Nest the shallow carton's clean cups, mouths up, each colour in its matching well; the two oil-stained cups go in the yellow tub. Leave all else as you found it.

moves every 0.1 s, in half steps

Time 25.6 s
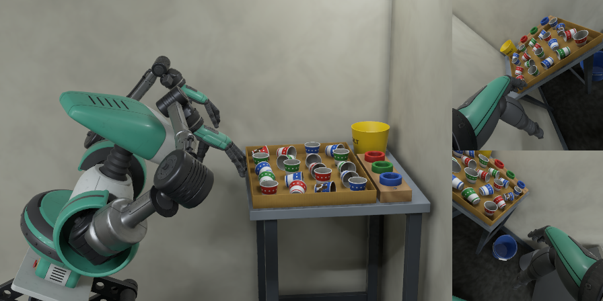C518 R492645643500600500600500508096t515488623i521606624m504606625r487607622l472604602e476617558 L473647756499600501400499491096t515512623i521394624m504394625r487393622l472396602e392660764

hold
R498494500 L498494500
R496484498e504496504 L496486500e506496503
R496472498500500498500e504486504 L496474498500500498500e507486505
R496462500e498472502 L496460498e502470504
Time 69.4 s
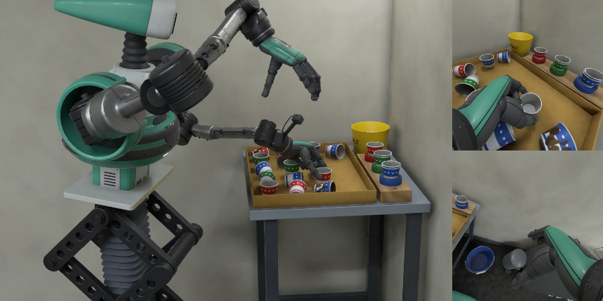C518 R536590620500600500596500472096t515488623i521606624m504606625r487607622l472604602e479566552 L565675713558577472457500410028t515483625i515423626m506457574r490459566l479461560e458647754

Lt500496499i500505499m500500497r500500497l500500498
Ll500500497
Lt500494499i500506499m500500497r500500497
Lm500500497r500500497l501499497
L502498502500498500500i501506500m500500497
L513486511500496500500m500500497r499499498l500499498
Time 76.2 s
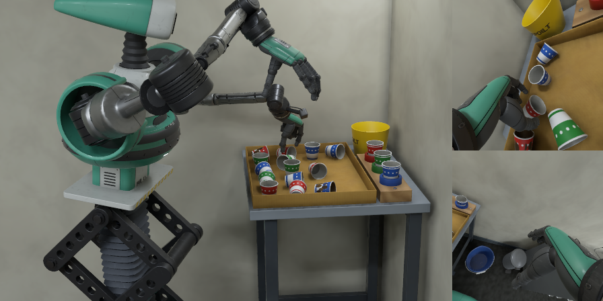C518 R536590620500600500596500472096t515488623i521606624m504606625r487607622l472604602e479566552 L547675775484598514433500426040t515491624i515415625m506456574r490460566l478461560e454627768

L500532502t500498500i500503500
L500526500t500492500i500509500
L500516500t500499500i500502500
L498508500t500495500i500505500m500500498r500500499l501500499
Lt500499500i500502500m499500500r500500501l501500500
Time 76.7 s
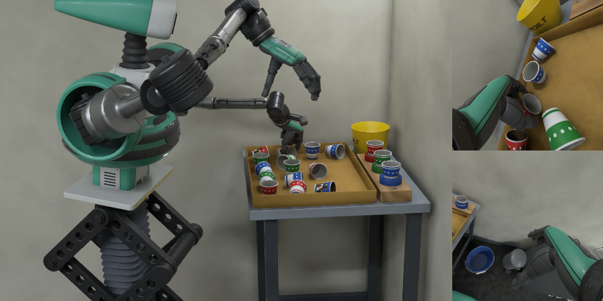C518 R536590620500600500596500472096t515488623i521606624m504606625r487607622l472604602e479566552 L546680776484598514433500426032t515486624i515421625m506456573r490460566l479461559e453628767

L500500500t500497500i500505500m500500501r500500501
Lt500496500i500504500m500500501
Lt500496500
Lt500499500i500501500
L500496498500500498500t501496499i501506499m500500498r500500498l500500499
L502484496495500490500t501495499m500500497r500500497l500500497
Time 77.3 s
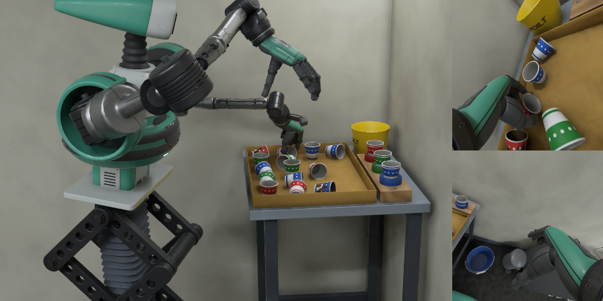C518 R536590620500600500596500472096t515488623i521606624m504606625r487607622l472604602e479566552 L547680775485598514433500426028t515484624i515425625m506456574r490460566l479461559e453628767

L503470494490498483500t500494499i500507499m500500497e477508492
L509458491484494478500m500500497r500500497l500500497e475514491
L515452486481494472500m500500497r500500497e478520486
L524450483479494468500m500500497r500500497l500499498e484524484
L534450480479494468500m500500497
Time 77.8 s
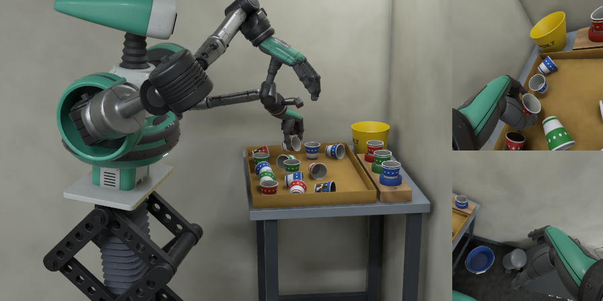C518 R536590620500600500596500472096t515488623i521606624m504606625r487607622l472604602e479566552 L551669772506600499436503423026t515483624i515427625m506456569r490460561l479461555e448633764

L546454479479492468500
L554458474479492468500i501504500r500499498l500499499
L562462474478494466500t500494500i501505500
L568466473478494466500
L572470473478492466500e535518488
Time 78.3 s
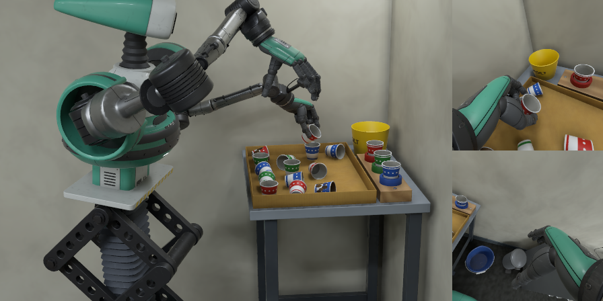C518 R536590620500600500596500472096t515488623i521606624m504606625r487607622l472604602e479565552 L567658765536591481443505418025t515482624i515427626m506456567r490459559l478459554e453639760

L575472470478492466500e539516488
L577476470478494466500t500496499i500504499r500500501e541520484
L577480470478494466500t500497500m500500501l501501501e544524477
L575482470478492466500t500498500i500502500m500500502r500500502l501501502e543528471
L574486472478492466500m500500503r500500502e543530465
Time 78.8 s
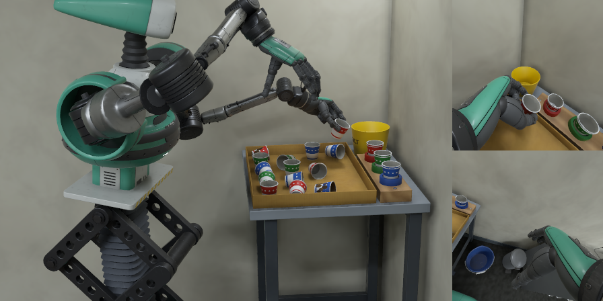C518 R536590620500600500596500472096t515488623i521606624m504606625r487607622l472604602e479565552 L588651756562571467450504414025t515482624i515427625m506456568r490459560l479460555e464644755

L572492473478492466500m500500503r500500502l500500502e542534459
L568496475478492466500t500499500r500500502
L560502478479492468500m500500502
L552506479481494470500i500502500r500500502l500501501
L542510482483494474500
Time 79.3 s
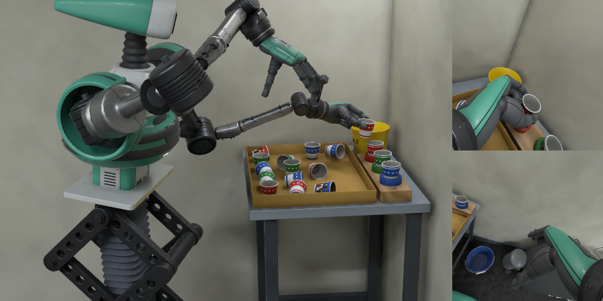C518 R536590620500600500596500472096t515488623i521606624m504606625r487607622l472604602e479565552 L606650749581543460456501410026t515482625i515427626m506457571r490459563l479460557e475653743

L533510487486496479500m500500501l500501501
L517506492493498489500
L504502498498498496500m500500501
L498500500l501500501
Li500501500r500501501
